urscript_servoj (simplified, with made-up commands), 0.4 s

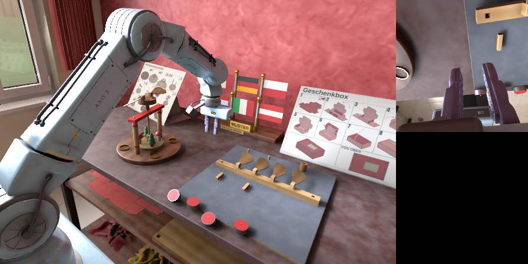R joints 3 40 4 79 -23 74 -25, 647 -4 159, -3 0 -100, 10 -99 0, 23. Torso joints 452. Base. Camera -8 -452 500, 73 55 -41, 61 -79 3
servoj([0.0448, 0.6919, 0.0651, 1.3774, -0.4061, 1.2944, -0.4356])
rq_move(174)
set_torso([0.452])
set_base([0.000, 0.000, 0.0000])

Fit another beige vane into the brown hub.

servoj([0.1620, 0.8067, 0.0465, 1.2907, -0.3868, 1.2608, -0.5116])
